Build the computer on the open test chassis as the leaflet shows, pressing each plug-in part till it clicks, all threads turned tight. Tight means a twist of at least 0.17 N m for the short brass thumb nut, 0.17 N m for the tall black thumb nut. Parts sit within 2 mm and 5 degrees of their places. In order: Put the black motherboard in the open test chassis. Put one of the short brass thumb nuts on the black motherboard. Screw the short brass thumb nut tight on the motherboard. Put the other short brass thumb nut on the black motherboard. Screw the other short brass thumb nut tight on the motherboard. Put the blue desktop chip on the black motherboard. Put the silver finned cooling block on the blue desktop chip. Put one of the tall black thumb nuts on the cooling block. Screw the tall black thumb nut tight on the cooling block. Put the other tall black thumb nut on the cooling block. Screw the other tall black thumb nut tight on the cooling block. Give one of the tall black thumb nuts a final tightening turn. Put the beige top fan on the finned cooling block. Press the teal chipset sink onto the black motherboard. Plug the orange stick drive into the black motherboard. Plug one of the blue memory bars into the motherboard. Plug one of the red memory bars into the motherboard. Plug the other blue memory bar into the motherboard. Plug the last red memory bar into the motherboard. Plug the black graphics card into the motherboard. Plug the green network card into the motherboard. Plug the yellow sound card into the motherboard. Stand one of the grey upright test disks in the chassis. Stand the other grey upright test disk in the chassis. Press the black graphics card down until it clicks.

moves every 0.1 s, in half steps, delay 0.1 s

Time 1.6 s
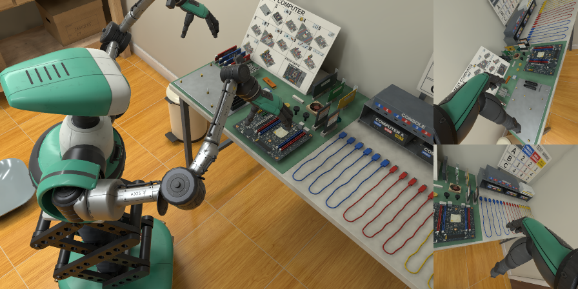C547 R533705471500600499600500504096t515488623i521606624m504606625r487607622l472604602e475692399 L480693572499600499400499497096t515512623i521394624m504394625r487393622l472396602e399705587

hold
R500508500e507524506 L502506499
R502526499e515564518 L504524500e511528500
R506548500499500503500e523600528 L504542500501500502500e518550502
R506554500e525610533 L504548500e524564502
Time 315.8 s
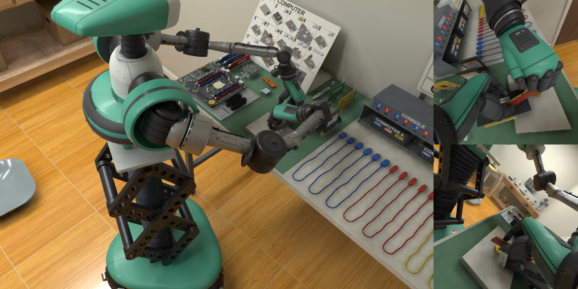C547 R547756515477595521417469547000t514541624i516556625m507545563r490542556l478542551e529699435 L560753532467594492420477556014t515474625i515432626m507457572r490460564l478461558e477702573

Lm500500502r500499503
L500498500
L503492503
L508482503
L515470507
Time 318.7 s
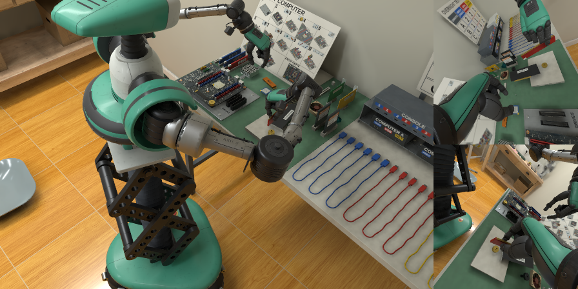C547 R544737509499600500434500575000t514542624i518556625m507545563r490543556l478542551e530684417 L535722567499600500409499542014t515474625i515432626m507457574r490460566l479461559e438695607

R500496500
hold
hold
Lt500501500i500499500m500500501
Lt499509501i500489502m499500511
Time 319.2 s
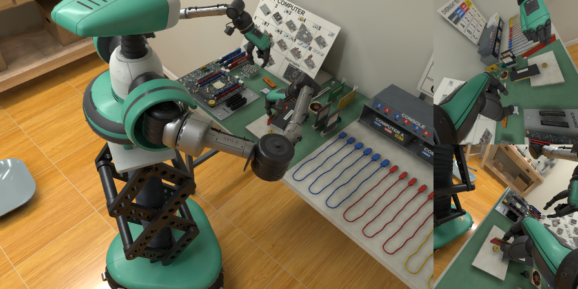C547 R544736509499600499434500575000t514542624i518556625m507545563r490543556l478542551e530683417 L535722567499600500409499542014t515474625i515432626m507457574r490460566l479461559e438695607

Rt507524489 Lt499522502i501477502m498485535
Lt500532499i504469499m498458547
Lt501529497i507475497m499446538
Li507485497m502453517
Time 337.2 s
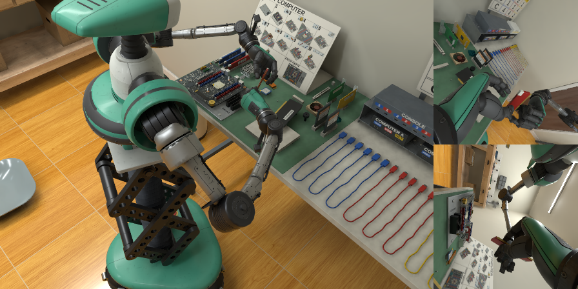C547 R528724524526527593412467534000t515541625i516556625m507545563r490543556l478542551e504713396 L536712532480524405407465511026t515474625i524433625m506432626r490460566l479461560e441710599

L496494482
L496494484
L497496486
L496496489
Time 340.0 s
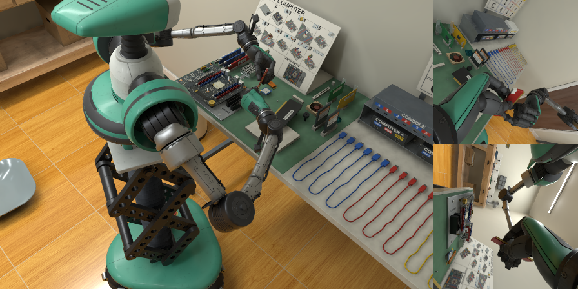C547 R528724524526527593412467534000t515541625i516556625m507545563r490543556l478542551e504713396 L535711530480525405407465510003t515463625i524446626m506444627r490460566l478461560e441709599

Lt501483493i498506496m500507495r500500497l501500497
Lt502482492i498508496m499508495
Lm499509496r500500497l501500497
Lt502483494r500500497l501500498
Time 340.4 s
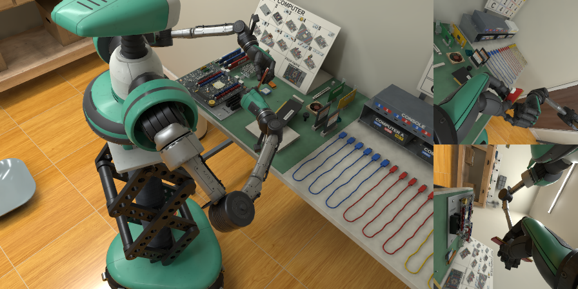C547 R528724524526527593412467534000t515540625i516556625m507545563r490543556l478542551e504713396 L535711530480525405407465510001t515461624i524446625m506444625r490460563l479461557e440709599

Ll500500498
Lr500500497l500500498
hold
Rt502510496i501491497 Li498508497r500499497l500499498
Rt501504499i501497499
Rt500499500i500501500
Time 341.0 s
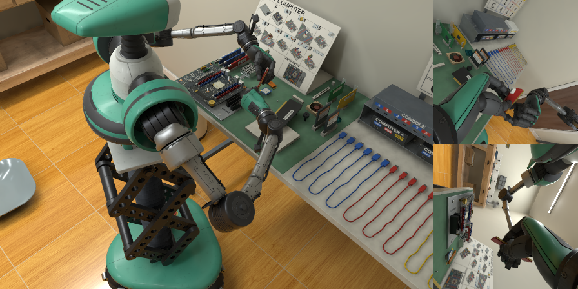C547 R528724524526527593412467534000t515540625i516557625m507545563r490543556l478542551e504713396 L535711530480525405407465510001t515461624i524445625m506445626r491460558l479460553e440709599

Rt500499500i500501500 Lr499499499l500499498
Rt500498500i499502500
Rt500498500i499502500
Rt500493500i499506500m500500502r500499501l500499501 Lr500499499
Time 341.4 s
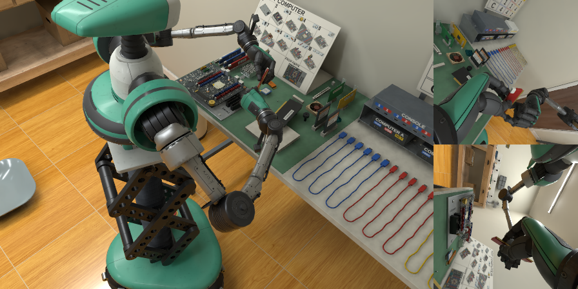C547 R528724524526527593412467534000t514538625i516559625m507545563r490543556l478542551e504713396 L535711530480525405407465510001t515461624i523445625m506445626r490459557l478459551e441709599

Rt500490500i499509500m500501504r500499502
Ri499506500m500499504r500499505l501498505
Ri500502500m500498507r500499504l501499504
Rm500499504r500499507l501499506
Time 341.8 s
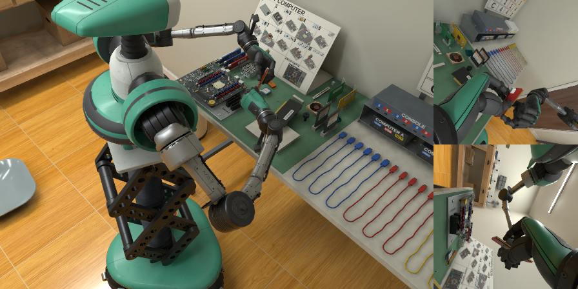C547 R528724524526527593412467534012t514529625i515566625m507545567r490541559l478540554e504713396 L535711530480525405407465510001t515461624i523445625m506445625r490458556l478459551e440709599

Rm499501504l500499504
Rt501500499m499500502r500499504l500499504
Rm500500502r500500502
R499498498m500500502
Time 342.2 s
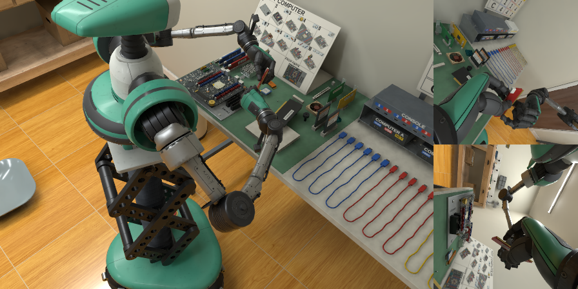C547 R528724524526527593412467534012t515528624i515566625m506544572r490540565l478539559e504713396 L535711530480525405407465510001t515461624i523445625m506445625r490458556l478459551e440709599

R496496491m500500502
R495494481e485498484
R492490467e476496475
R488488456496500501500m500500501e470492466
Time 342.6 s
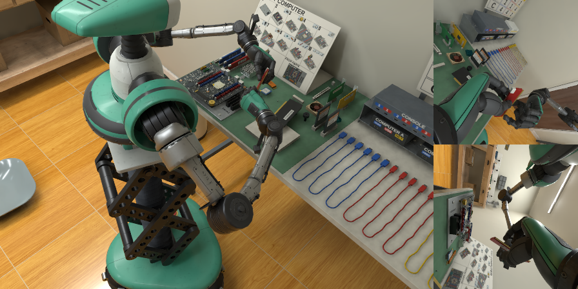C547 R527723520526527593412467534012t515528624i515566625m506544574r490540566l478539560e502712393 L535711530480525405407465510001t515461624i523445625m506445625r490458556l478459551e440709599

R492484445491504505500e469480458
R499484445486506508500e473472457
R512486457479508512500e494460466
R524490472473510514500
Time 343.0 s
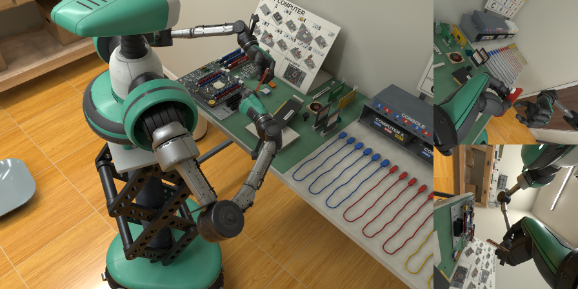C547 R528720509528540587416466542012t515528624i515566625m506544574r490540566l478539560e497707385 L535711530480525405407465510001t515461624i523445625m506445625r490458556l478459551e440709599

R530492484470512516500 L498500505504500499500
R532494488470512518500 L496502512507502495500
R533494490470512518500 L491504521513504489500
R532494488468512518500 L486504531518506485500
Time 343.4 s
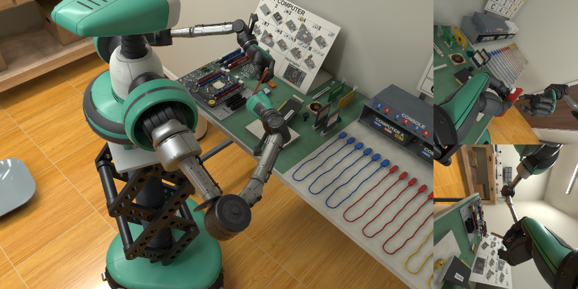C547 R535720506528561574424467556012t515528624i515566625m506544574r490540566l478539560e502698384 L533712533480532407405469510001t515461624i523445625m506445625r490458556l478459551e439709600

R532494488468512516500 L483504539523506481500
R533496490468512516500 L480506544525508480500
R534496489468514518500 L478508545526508479500
R534496489468514518500 L478508545526508479500
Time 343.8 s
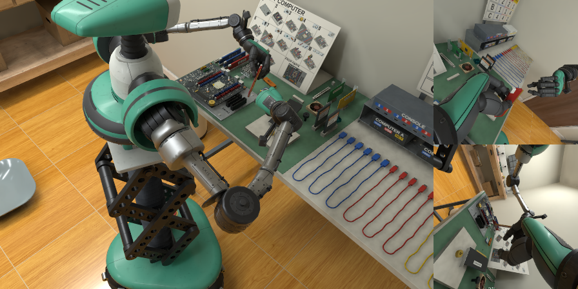C547 R540720503526577558432472568012t515528624i515566625m506544574r490540566l478539560e508694387 L530713541481548414403480510001t515461624i523445625m506445625r490458556l478459551e434706603

R533496490468514518500 L479508542526508479500
R533496490468512516500 L478508543526510477500
R533496490468512516500 L478508543526510477500
R535496491468512516500 L478508545526508479500
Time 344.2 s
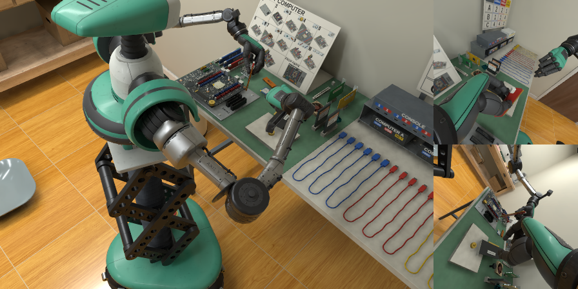C547 R547720500520591537441481579012t515528624i515566625m506544574r490540566l478539560e515693393 L526716550485565426401494514001t515461624i523445625m506445625r490458556l478459551e428702606

R535498491470514518500 L478508545526508479500
R531498491471512515500 L479508540525508480500e464478512
R519498493480508510500 L486504525515506488500e476482509
hold
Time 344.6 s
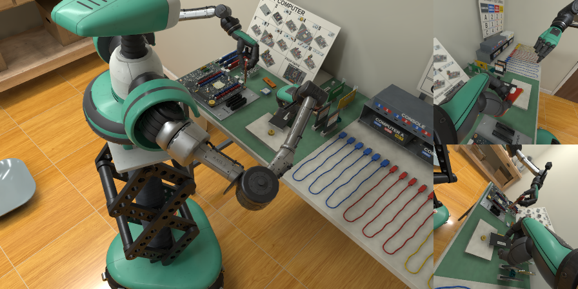C547 R553720498512598517449491586012t515528624i515566625m506544574r490540566l478539560e521692401 L522718559491578438402504519001t515461624i523445625m506445625r490458556l478459551e421698608

hold
L501498497500500500500
R502500499498500501500 L499500503501500497500t501483493i499508497m500509495r500499499
R514500497488504507500 L491504516509502490500
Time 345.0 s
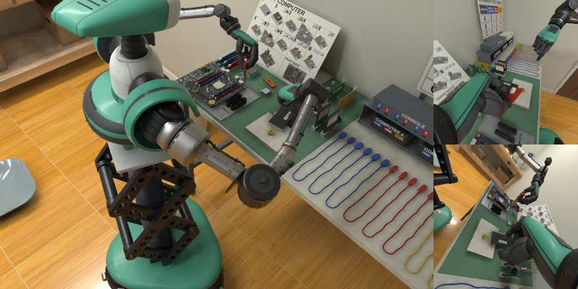C547 R553720497511598516449492586012t515528624i515566625m506544574r490540566l478539560e521692401 L522718559492578438402505519001t515461624i524445625m506445625r490458556l478459551e421698608

R526500495479508512500 L481508535520506484500
R528500494475510514500 L478508543526508479500
R524500495477508513500e521482533 L476510543526508479500
R516498496484506508500e515484524 L477510541526508479500
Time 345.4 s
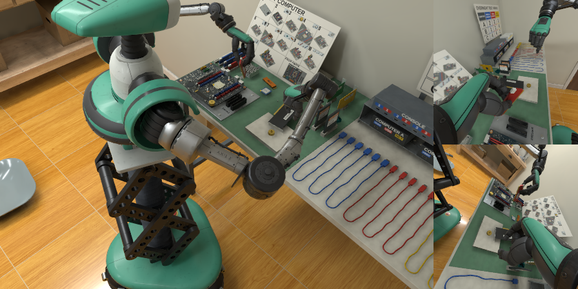C547 R559720496502600498455502589012t515528624i515566625m506544574r490540566l478539560e525690408 L518721568502588453405515526001t515461624i524445625m507445625r490457556l478459551e413693610

R509498496491504505500 L478510543526510477500
L477510541526510477500
R502500499498500501500 L475510541526508479500
L475510541526508479500
